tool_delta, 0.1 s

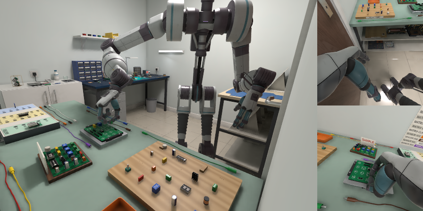R -229 328 720, 22 94 -26, -74 -1 -67, 0, tips 24 46 133, 28 70 135, 9 56 79. L 448 326 838, -22 88 42, 33 -34 88, 119, tips 21 14 152, 30 -130 154, 6 -130 154. Base. Camera 376, 1 31 95, 100 -2 0

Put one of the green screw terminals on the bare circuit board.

R502500504t501509495i502490495m500499500 L500500500t500500500i500500500m500500500 B500500500
